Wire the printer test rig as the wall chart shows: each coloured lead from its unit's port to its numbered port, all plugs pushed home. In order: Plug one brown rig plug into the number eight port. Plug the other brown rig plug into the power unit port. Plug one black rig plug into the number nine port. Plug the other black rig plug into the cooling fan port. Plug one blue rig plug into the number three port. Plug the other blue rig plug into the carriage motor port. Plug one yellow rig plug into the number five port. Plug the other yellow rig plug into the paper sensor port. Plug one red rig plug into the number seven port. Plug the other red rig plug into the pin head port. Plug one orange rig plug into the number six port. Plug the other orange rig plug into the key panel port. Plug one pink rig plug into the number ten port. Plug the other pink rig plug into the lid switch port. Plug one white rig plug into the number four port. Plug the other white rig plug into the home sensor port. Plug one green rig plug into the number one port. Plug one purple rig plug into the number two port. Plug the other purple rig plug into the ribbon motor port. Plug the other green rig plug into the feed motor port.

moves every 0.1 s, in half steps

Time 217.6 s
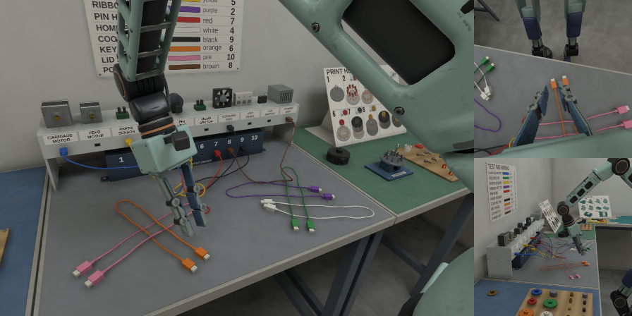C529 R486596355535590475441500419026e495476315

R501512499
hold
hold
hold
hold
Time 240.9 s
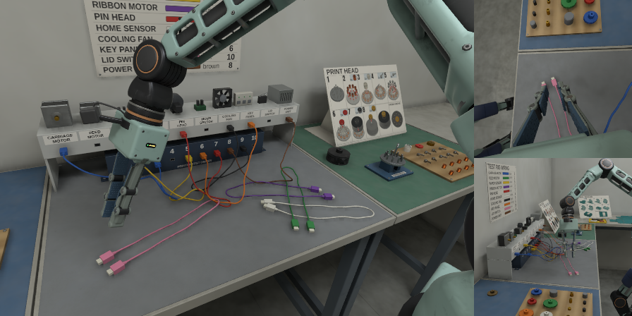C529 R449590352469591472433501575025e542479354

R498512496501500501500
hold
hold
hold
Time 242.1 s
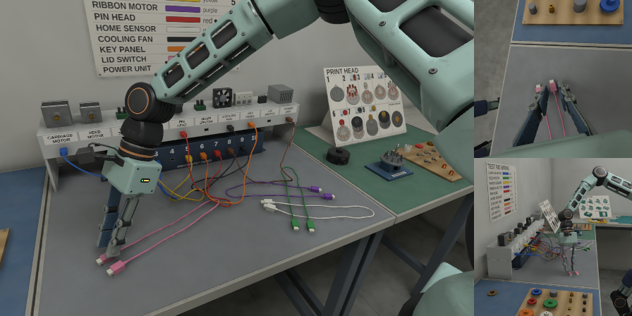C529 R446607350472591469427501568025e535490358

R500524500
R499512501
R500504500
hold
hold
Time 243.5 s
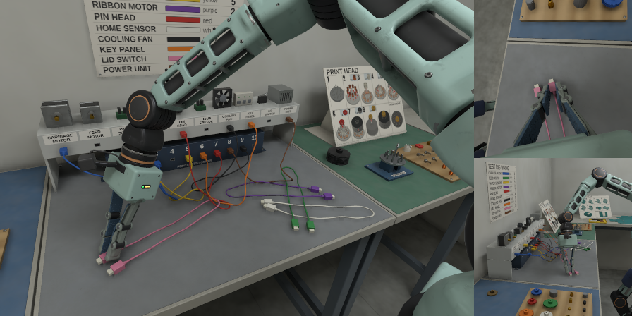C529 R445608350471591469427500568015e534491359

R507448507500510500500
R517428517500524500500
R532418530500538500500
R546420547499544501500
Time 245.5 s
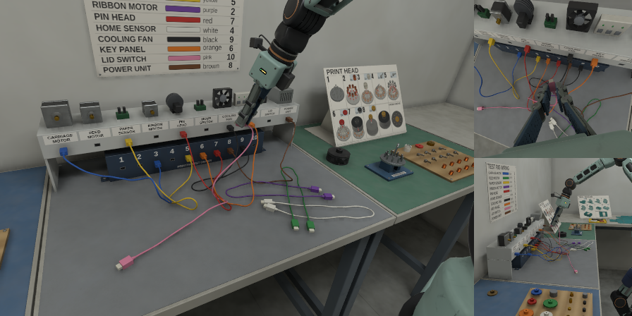C529 R512567427465591524560501580015e570461340

R566508593501544499500
R563516593504546498500
R556530589503544500500
R546550585501540499500
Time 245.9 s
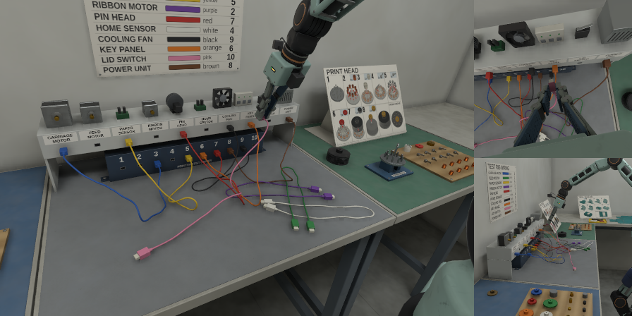C529 R526570447475591534583501556015e566468347

R528574566501528499500
R506596537
R490600513503504500500
R482586499
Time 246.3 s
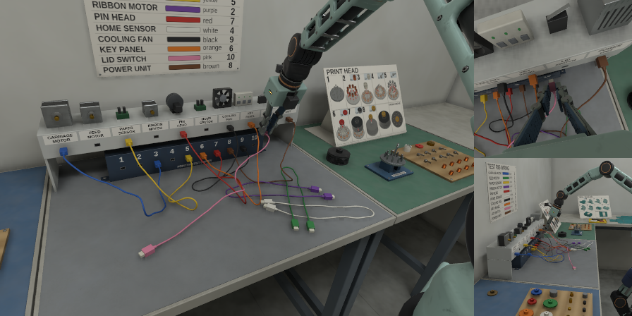C529 R530589457480591538589501545015e562480357

R479566493
R490546496
R496528499
hold
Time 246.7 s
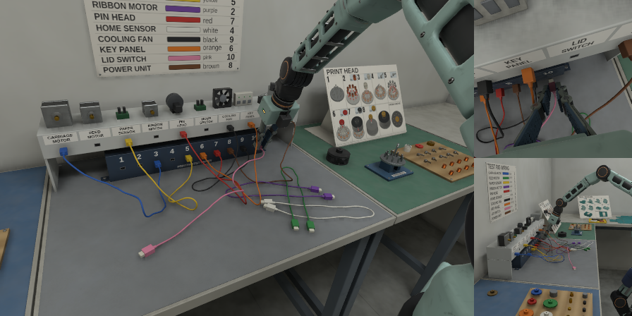C529 R527600456481590538589500545015e560486360

R499502499
R500500500
hold
hold
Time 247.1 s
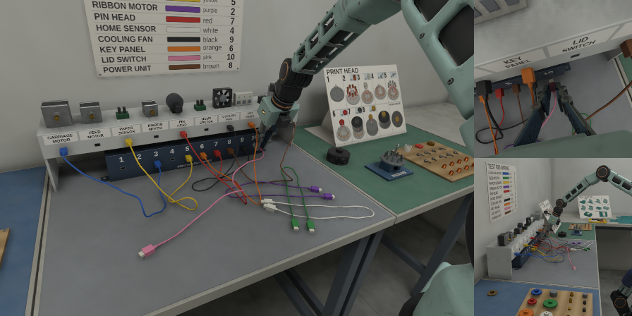C529 R527600456480590538589500545015e560486360

hold
R497504506
R495506511
R495506511
R495504511
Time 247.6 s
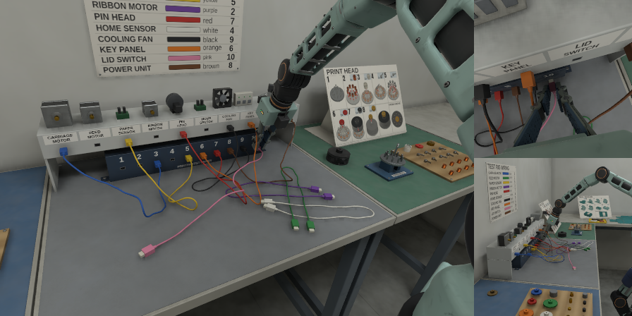C529 R526601458480590538589501545015e559488361

R495504509
R495504509
R496504507
R496504507
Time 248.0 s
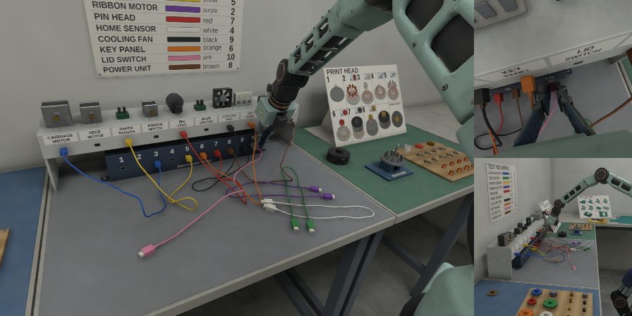C529 R525602459480591538589501545015e559490362

hold
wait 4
R493502510
R490502516
R488502521
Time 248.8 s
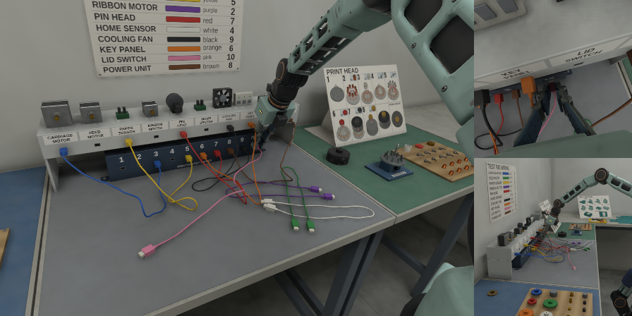C529 R525602459481591537589501545015e558491363

R486502523503500500500
R486504523
R489504517
hold
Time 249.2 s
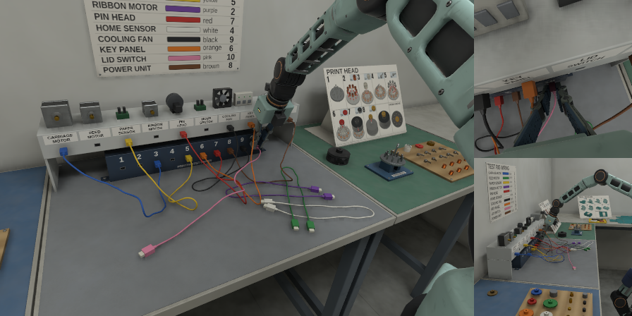C529 R525602460481591536589500545015e557492363

R490502516
R495502509
R499500501
R500500497
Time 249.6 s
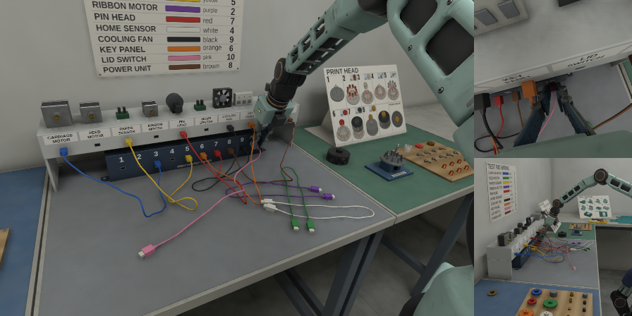C529 R525602460481591537589500545015e557491363

R501498496
hold
hold
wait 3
R501498496500500500511
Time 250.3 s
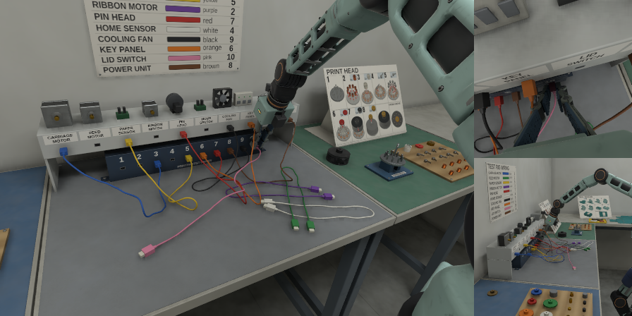C529 R525602460481590538589500545015e558490362

hold
hold
hold
R500490497
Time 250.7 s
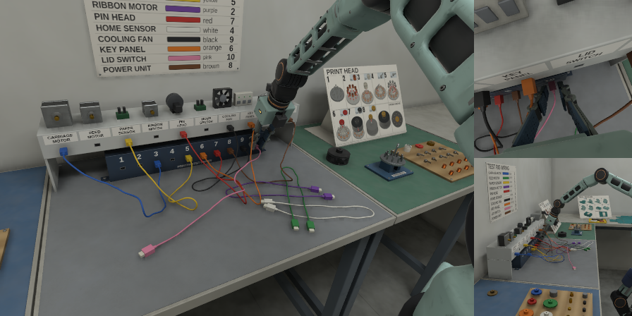C529 R525601460481590538589500545026e558490362

R503470491
R513446490
R524422490
R528410474500494500500
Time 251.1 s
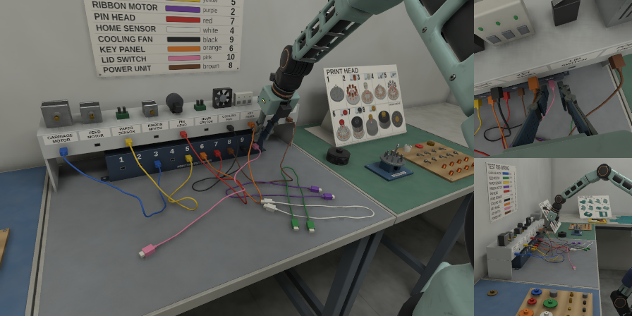C529 R528591458481590539589500545026e560482358

R523416444499486499500
R511434422497472497500e553436445
R495456410496456499500e561454453
R484474407496446499500e554470464
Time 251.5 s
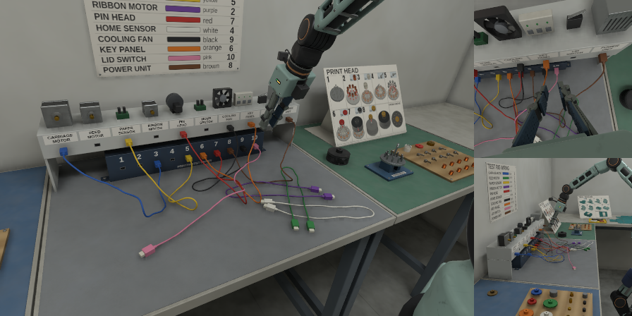C529 R530576443474591533578499562026e570468347

R471482406494442497500e545478471
R461488405494442497500
R456494408496444496500
R449498406497444497500
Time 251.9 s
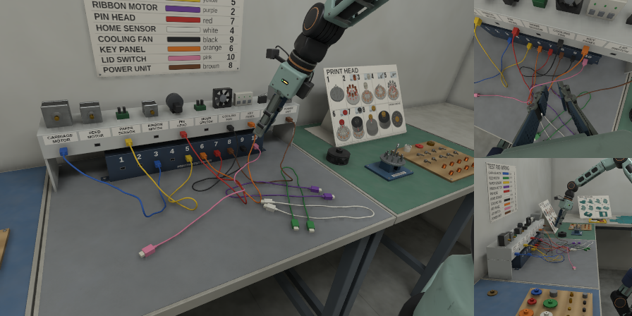C529 R522572422466592518545499589026e577463340

R444500408497448497500
R439504408497448497500
R434506409497450497500
R432508409498452496500
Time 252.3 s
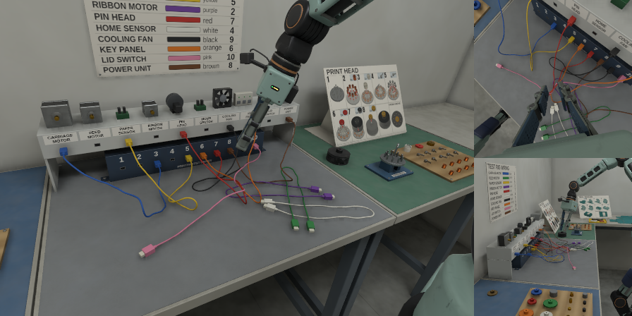C529 R508573402464593503508500600026e577461338

R430510411498452496500
R426512412500454497500
R425516414500456497500
R425518417500456497500
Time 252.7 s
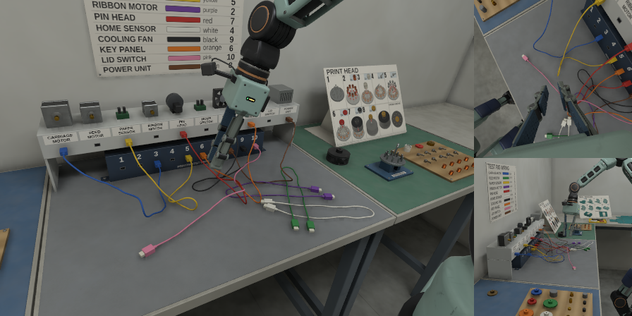C529 R493575383468594491473500596026e570461340

R423524415500456497500
R425528419500460497500e452522526
R425534422500460497500
R435538438501466499500
